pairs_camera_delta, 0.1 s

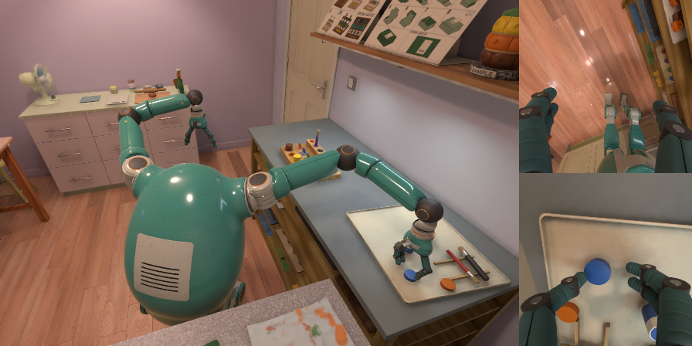R 500 316 898, 3 88 48, -33 -44 83, 54, tips 0 -34 145, 12 36 147, -12 39 147. L -296 -150 1360, -1 83 56, 98 13 -17, 126, tips 0 75 145, 12 -74 147, -12 -74 147. Base. Camera 796, 1 -83 -56

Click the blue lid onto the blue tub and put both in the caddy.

R: position x=+2 y=-6 z=-9 rotation rx=+5.1 ry=-0.9 rz=+1.4 grip=-4 thumb thumb_x=+0 thumb_y=+0 thumb_z=+0 index index_x=+0 index_y=-2 index_z=+0 middle middle_x=+0 middle_y=-6 middle_z=+0 | L: position x=+0 y=+0 z=+0 | base forward=+0 left=+0 turn_left=+0.0
